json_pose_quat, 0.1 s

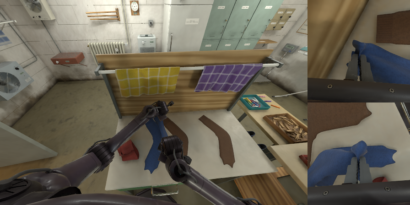R 346 -20 929, 19 5 -98, -94 30 -17, 4. L 611 51 924, 47 12 -87, -67 -59 -45, 4. Base. Head 9 45. Camera 136 12 1524, 70 11 -71, 15 -99 0
{"right": {"position": [0.346, -0.020, 0.929], "rotation": [0.090, -0.589, 0.802, -0.037], "gripper": 0.004}, "left": {"position": [0.611, 0.051, 0.924], "rotation": [0.163, -0.871, 0.421, -0.192], "gripper": 0.004}, "base": [0.000, 0.000, 0.000], "head": [0.149, 0.779]}

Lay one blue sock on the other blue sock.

{"right": {"position": [0.349, -0.014, 0.915], "rotation": [0.083, -0.593, 0.800, -0.032]}, "left": {"position": [0.614, 0.058, 0.913], "rotation": [0.161, -0.874, 0.418, -0.188]}}
